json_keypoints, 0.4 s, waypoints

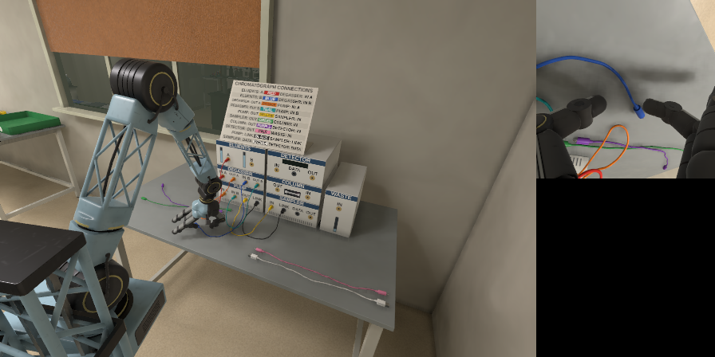R 586 -73 23, 18 22 -96, -41 90 13, 48, tips 0 -38 161, 30 122 160, 0 34 161, -30 125 156. Base. Camera -340 -492 774, 88 13 -45, 16 -99 4
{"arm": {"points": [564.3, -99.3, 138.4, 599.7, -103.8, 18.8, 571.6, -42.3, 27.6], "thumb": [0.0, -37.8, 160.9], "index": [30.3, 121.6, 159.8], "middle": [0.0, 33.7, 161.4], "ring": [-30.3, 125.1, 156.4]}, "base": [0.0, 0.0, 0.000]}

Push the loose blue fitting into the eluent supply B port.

{"arm": {"points": [577.8, -84.7, 139.5, 611.1, -72.0, 22.3, 581.6, -33.0, 28.5], "thumb": [0.0, -28.2, 158.1], "index": [30.3, 124.6, 156.9], "middle": [0.0, 23.6, 160.1], "ring": [-30.3, 125.7, 156.7]}, "base": [-0.3, 0.0, 0.001]}
